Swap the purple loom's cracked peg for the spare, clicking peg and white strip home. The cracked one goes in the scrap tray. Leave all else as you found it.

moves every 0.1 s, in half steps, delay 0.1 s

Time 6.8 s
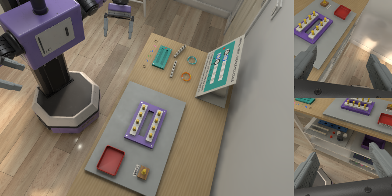C559 R400697380582556507517488402094e305734379 L487688433497559420400496500094e499690553

hold
B505500504
B518500515
B534501529
B547502540
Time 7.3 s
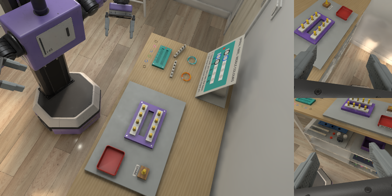C559 R404697378582556509519487403094e309734376 L490688433499559419400496498094e500690552

R511504494 L511506496 B554502545
B553502543
B544501536
B528501524
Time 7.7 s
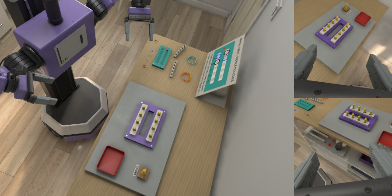C559 R435698366580557519531488406094e337734354 L513689432509560420401495486094e506690552

L493496503
hold
R491496505
hold
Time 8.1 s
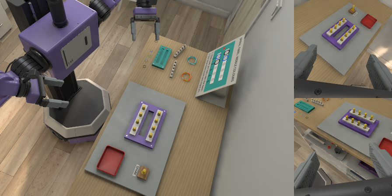C559 R440697365580556521534488407094e348734347 L517688432511559420402496483094e509690553

hold
hold
hold
hold
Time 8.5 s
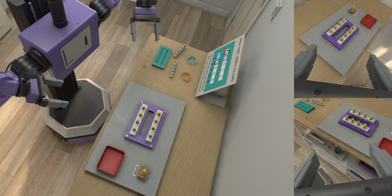C559 R441697365580557521534488407094e348734347 L518688432511560420402496483094e509690552

hold
hold
R512508492502504502497 L501512484502504500497
R523518484501510506489e492482501 L498524463506508499491e521488471
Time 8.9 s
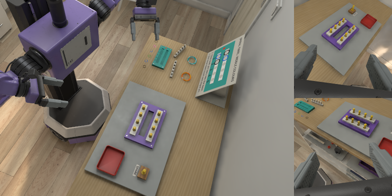C559 R441697365580556521534488407094e348734348 L518688432511560420402496483094e509690552

R544534469504520513500 L498544433511516498500e530470446
R561546456505528517492 L498562406515522496493e538460423
R572556448506534521500 L497574390517526497500
R577562442506538523492 L499582380517528495494
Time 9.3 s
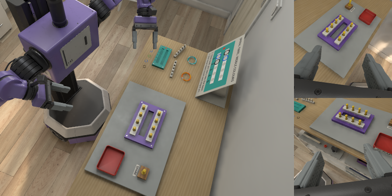C559 R449703359577562513523493403075e348729346 L517696420504565424400498493078e514684542

R579564441506540523500 L497584378517528495500
R581564441506540523492 L497584376517528495493
R581564441506540523500 L497584376517528497500
R581564441506540525491 L497584376517528497494
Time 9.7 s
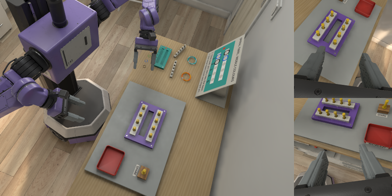C559 R459712352571571502505498400059e351721343 L517708403496571430400500506065e518680528

R581564441504540525500 L497584376517530495500
R581564441504540525493 L497584376517530495493
R579562443504540523500 L497584378517530495500
R574558446504538521497 L497584380517528495496
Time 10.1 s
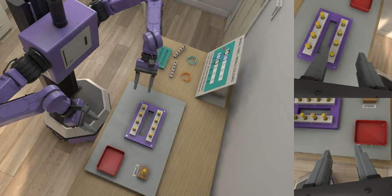C559 R472722343559580491485500401043e360709337 L517720384487578439402500522052e523680505

R561548456503532517500 L498586394515524496500
R546536467502524513500 L497586412513520496500
R528522480501516508500 L498578441509514497500
L498566467
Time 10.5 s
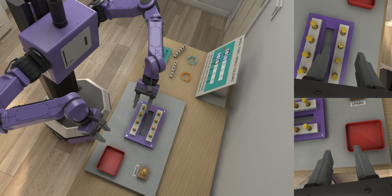C559 R481729336549586484469500405040e372700334 L516734368480583448406499534048e522685483

L500544486
hold
L502510498
hold
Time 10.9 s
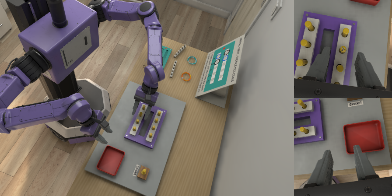C559 R483730335548586483466500406040e374698334 L516741365480584450407500537048e521690477

hold
L500500500
L500502500
L498516500
L498530498
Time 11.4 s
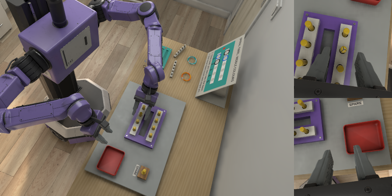C559 R483730335548586483467500406040e374698334 L516741365480584450407500536048e521690477

L498546498
L498552498498498500500
L498550500
L500540500
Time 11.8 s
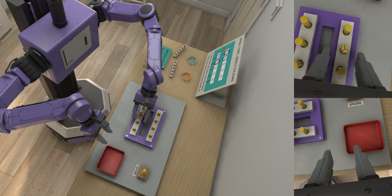C559 R483730335548586483467500406040e374698334 L516748365480584449407500536048e522692476

L500526500500500500500
hold
hold
L500500500500500500467
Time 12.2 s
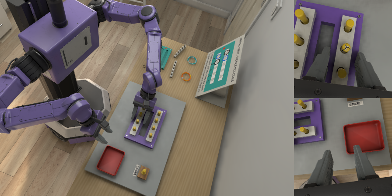C559 R483730335548586483467500406040e374698334 L516752365480584449407500536048e523695476

hold
hold
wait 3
L500488500
L500476500
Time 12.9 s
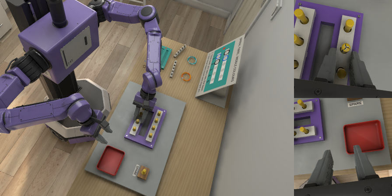C559 R483730335548586483467500406040e374698334 L516752365480584449407500536027e523695476

L500460500
L500448502e491472503
L500438502
R502500500 L501428508
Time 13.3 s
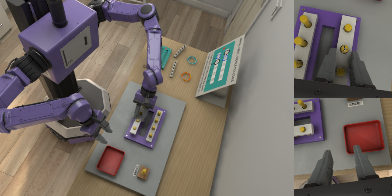C559 R483730335548586483467500406040e374698334 L516745365480584449407500536027e522691476

R514502511 L506436536
R530504524500500500495 L513452567
R555508544 L521472601
R578510562500500500493e581460500 L527486624
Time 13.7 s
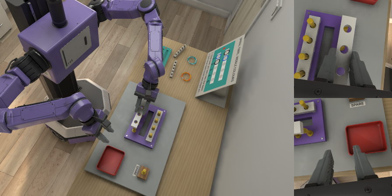C559 R486731338548586483467500406035e378695334 L517736372481584449407501536027e523687485

R596512576e603454504 L529496637
R605514583500500500497 L528500641
R609514588 L527502639
R607518586 L523502634
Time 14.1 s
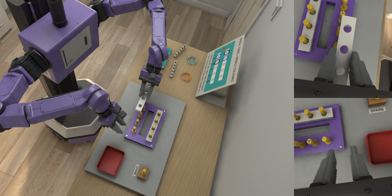C559 R499732348547587483466500406028e390690335 L522736391481583448407501535027e526686500

R596524578 L519502613
R578532564 L515502586
R553540544e562504515 L509502552
R530542524500500498497
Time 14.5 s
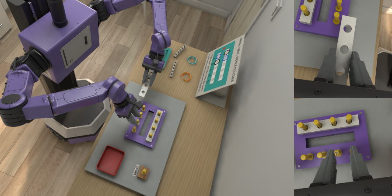C559 R514736359547587483466499406028e408684339 L525736408481583448407500536027e526688518

R514532511
R506518503
hold
hold
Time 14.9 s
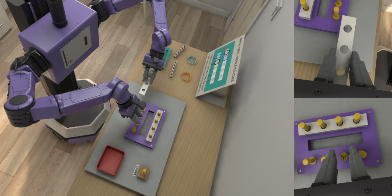C559 R516741361547586483466500406025e413685340 L525736409480584449407500536027e525689521

hold
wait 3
R500512502
R500522502500498498500
R500532502
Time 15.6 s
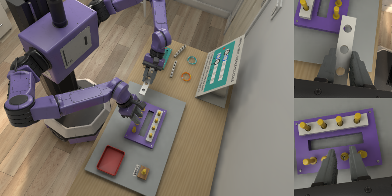C559 R516742362548586483466500406025e413686340 L525736410480584449407500536027e525689521

R500532500
R500530500
R500524500
R500516500
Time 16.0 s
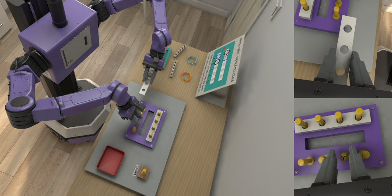C559 R516746362548586483467500406025e413687339 L525736409480584449407500536027e525689521

R500510500
hold
R500502500500500500475
hold
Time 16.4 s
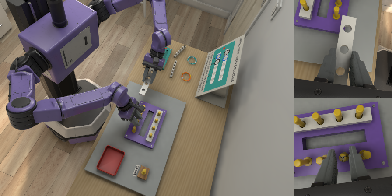C559 R517748362548586483467500406025e413688339 L525736410480584449407500536027e525689521

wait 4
R500490502
R500478502
R500460502
R498442500
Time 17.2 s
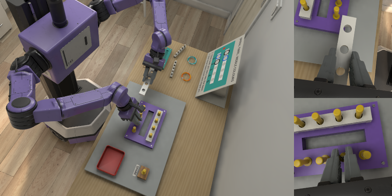C559 R517748362548586484467500406012e413687339 L525736409480584449407500536027e525689521

R496424497e487480504
R492420486500502500500e481482503
R479430456499506496500
R462450424497512493500
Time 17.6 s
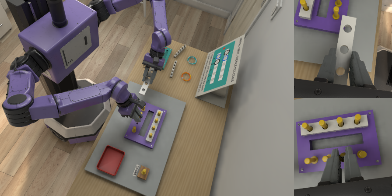C559 R516736361549586483467500406012e410684340 L525736410480584449407500536027e525689521

R449472398494516489500
R441488382494518487500 L498498500
R438496376492520486500e409542472
R437500373492520486500
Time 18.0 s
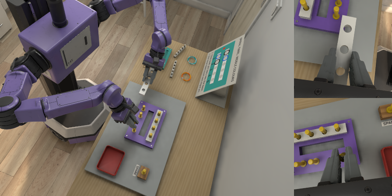C559 R510731348551583478461500408012e401686337 L525736410480584449407500536027e525689521

R435502373492520486500
R436506377492520486500
R442522388494518489500
R451540406495516491500
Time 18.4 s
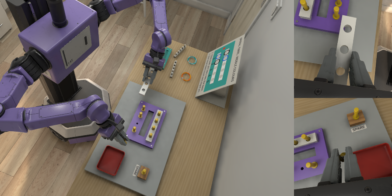C559 R500732328555578470451500413012e387693334 L525736410480584449407500536027e525689521

R468552438
R482552464
R493538484
R497520495498502500500
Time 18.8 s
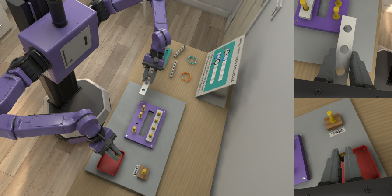C559 R494739316556575465446501416012e379700333 L525736409480584449407500536027e525689521

hold
hold
hold
hold
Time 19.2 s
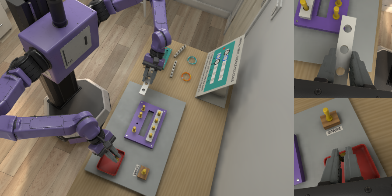C559 R494741316555575463445500417012e379700333 L525736410480584449407500536027e525689521

R500516500
R500532500
R500542500
R500540500
R500528502
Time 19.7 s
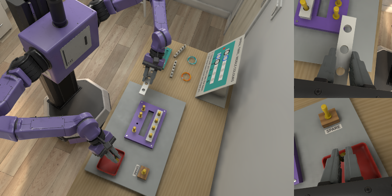C559 R494745316555575464445500417012e379701332 L525736410480584449407500536027e525689521

hold
hold
hold
hold
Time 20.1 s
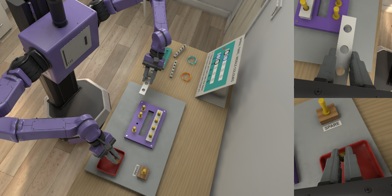C559 R494748316555575463445500417012e379701332 L525736410480584449407500536027e525689521

R500500500500500500514
hold
hold
hold
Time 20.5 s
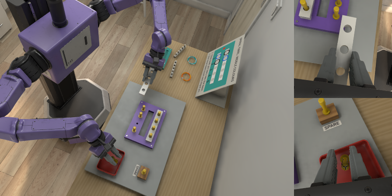C559 R494748316555575464445500417026e379701332 L525736410480584449407500536027e525689521

R500496498
R507480497
R517462493e518492499
R544440483502498502503
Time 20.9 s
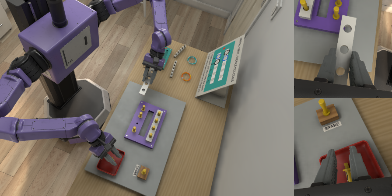C559 R494747316555575464445500417026e380701332 L525736409480584449407500536027e525689521

R570430474505498507507
R598442464508496514500
R617462457511494518505
R623486459513492520500
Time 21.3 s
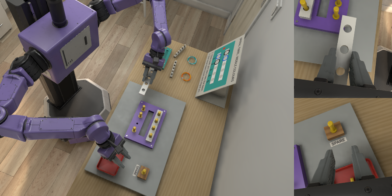C559 R507737310551579467446500416038e395694333 L525736410481584449407500536027e525689521

R616502461513492520500e659494532
R588518471510494514500
R558530484507496507500
R530528491
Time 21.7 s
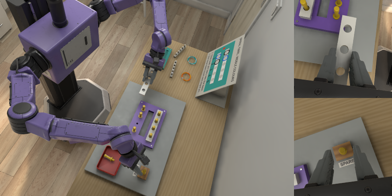C559 R521738306545586474449500414038e413693337 L525736410480584449407500536027e525689521

R511518496
hold
hold
hold
